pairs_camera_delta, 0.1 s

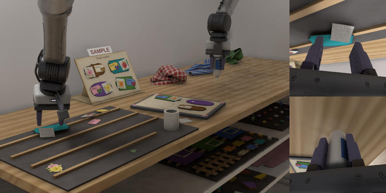R 293 -122 1713, 0 97 26, 98 6 -21, 31. L -271 62 1216, -20 80 57, -95 0 -33, 50. Base. Camera 441, 0 -97 -26

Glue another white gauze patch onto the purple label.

R: position x=+1 y=-1 z=+0 rotation rx=+0.0 ry=+0.0 rz=-0.1 grip=-3 | L: position x=-6 y=+5 z=-3 rotation rx=+0.4 ry=-1.4 rz=-0.8 | base forward=+0 left=+0 turn_left=+0.0
